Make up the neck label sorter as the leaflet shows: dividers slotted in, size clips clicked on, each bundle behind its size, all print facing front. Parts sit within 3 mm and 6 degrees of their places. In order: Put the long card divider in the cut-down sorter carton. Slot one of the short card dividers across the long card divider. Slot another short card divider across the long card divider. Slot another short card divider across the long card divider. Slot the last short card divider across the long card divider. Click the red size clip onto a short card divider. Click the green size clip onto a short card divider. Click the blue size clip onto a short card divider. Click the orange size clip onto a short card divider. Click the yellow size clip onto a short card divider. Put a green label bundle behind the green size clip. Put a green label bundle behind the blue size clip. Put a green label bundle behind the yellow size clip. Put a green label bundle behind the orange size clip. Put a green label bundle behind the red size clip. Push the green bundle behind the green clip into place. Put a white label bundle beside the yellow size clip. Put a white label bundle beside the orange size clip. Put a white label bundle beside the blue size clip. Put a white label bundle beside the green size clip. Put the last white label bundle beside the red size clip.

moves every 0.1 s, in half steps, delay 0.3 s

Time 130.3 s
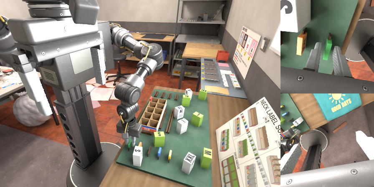C531 R472537310500600500448500415110e413472331 L487652381500600500405500533024e515556427

hold
hold
L500492500
L500478500
L501456502e507462501
L500432504
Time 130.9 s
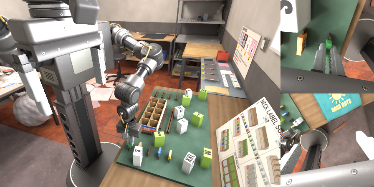C531 R472537310500600500448500415110e413472331 L487652381500600500405500533008e515555427

L506430520
L513450543
L526472575
L535488606e569470567
L542498627e576466580
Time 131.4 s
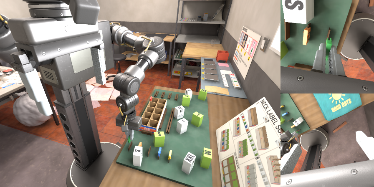C531 R471537310500600500448500415110e412471330 L487640383500600500405500533008e520546430

L544500635e573474591
L541500634e569490597
L541502634e564500604
L541506634e559504607
L542510632503500501500e551506613
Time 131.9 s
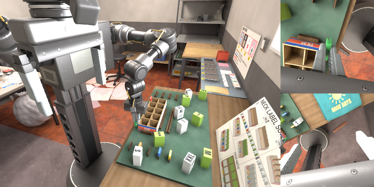C531 R472537310500600500448500415110e412472330 L497637410500600499405501533008e537540450

L536510616e541504603
L529510593
L518508560
L508506528
hold
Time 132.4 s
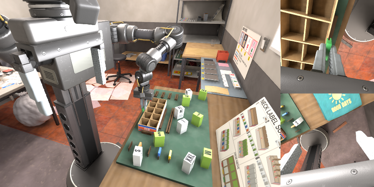C531 R472537310500600500448500415110e412472330 L506639441500600500405500533008e549541476

hold
hold
hold
L501500502
hold
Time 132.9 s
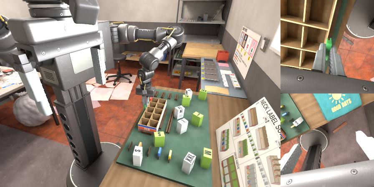C531 R472537310500600500448500415110e412472330 L508640446500600501406500533008e550542479

hold
L500506500
L500512500
L500514500499500498500
L502510499
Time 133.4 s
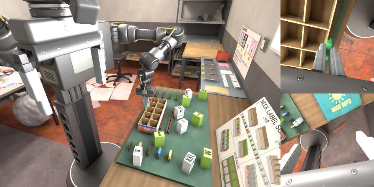C531 R472537310500600500448500415110e412472330 L508640447500600501406500533008e550542479

L502506499
L504502498
L502502499
L502506499
L498512501
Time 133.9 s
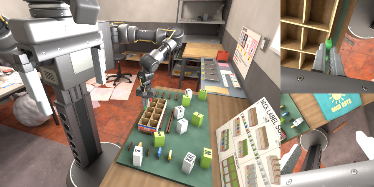C531 R472537310500600500448500415110e412472330 L508643446501600500406501533008e550545479

L498518501
L498524501
L500526500
L499520503
L499516503
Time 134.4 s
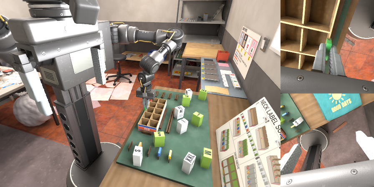C531 R472537310500600500448500415110e412472330 L509645446501600500406501533008e550547479

L501504502
L501490502
L501488502
hold
hold
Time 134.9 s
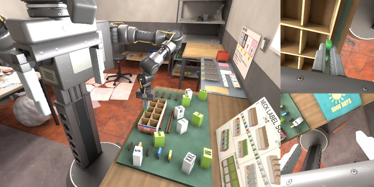C531 R471537310500600500448500415110e412472330 L508646446501600500406501533008e550548480

hold
hold
hold
L499504503502500499516
L499508503
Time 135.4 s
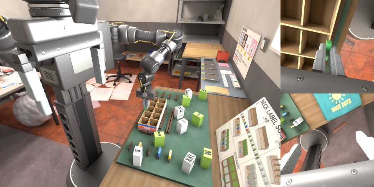C531 R472537310500600500448500415110e412472330 L509644446501600499406501533008e550547480

L498508501
hold
L502498499
L500494500
L500482500
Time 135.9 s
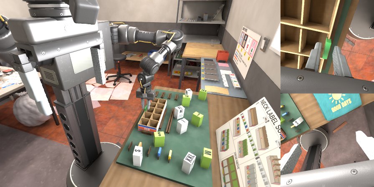C531 R472537310500600500448500415110e412472330 L508646446501600500406501533024e550548479

L500470500
L502458499
L502456495e498452496
Re500500500 L505470475
L509486448501500502500
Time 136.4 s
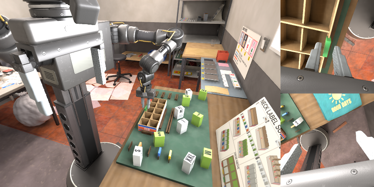C531 R472537310500600500448500415110e412472330 L509641446501600500406501533024e550543480

L516496410
L519502382
L523500364
L524500361
L524500361
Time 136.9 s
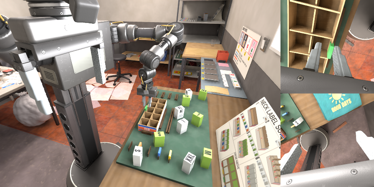C531 R472537310500600500448500415110e412472330 L511636434500600500406500533024e547538469

L524500361e449504407
L524500361e440500403
L526500360
L523502364
L521504376
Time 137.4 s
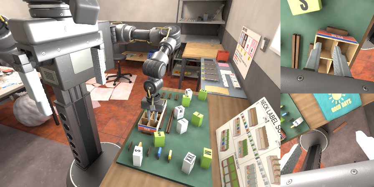C531 R472537310500600500448500415110e413472330 L517637400500600501406499533024e535539447

L517510408
L512514442
L508518473
L504518491
L502520499
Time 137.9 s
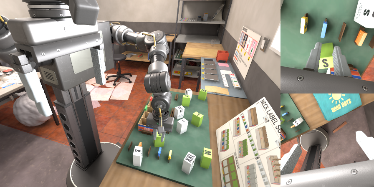C531 R472537309500600500448500415110e412472330 L521638371499600501406499533024e515544426

L500520500
L500520500
L501518502
L503514501
L501508502
